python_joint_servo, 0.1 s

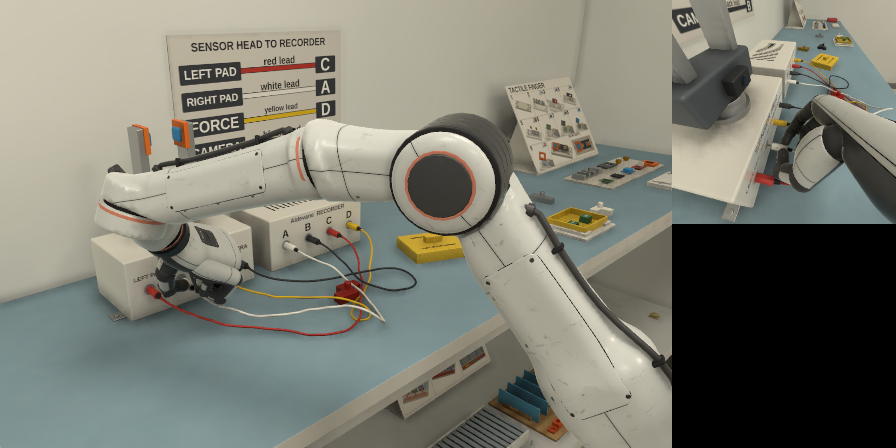R joints -9 31 77 -70 85 121, 774 -69 42, 52 -12 -85, -35 -93 -8, 0, tips 24 51 155, 26 80 157, 9 63 91, -14 60 81, -31 59 73. Torso joints 356. Base. Camera 81 531 488, 51 -79 -35, -84 -54 -1
arm.servo_j([-0.151, 0.536, 1.340, -1.230, 1.485, 2.119])
arm.gripper.move(0.000)
arm.move_thumb(0.024, 0.051, 0.155)
arm.move_index(0.026, 0.080, 0.157)
arm.move_middle(0.009, 0.063, 0.091)
arm.move_ring(-0.014, 0.060, 0.081)
arm.move_little(-0.031, 0.059, 0.073)
torso.move(0.356)
base.move(0.000, 0.000, 0.000)

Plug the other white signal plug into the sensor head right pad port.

arm.servo_j([-0.151, 0.540, 1.331, -1.231, 1.485, 2.117])
arm.move_thumb(0.025, 0.056, 0.153)
arm.move_index(0.027, 0.076, 0.155)
arm.move_ring(-0.015, 0.061, 0.080)
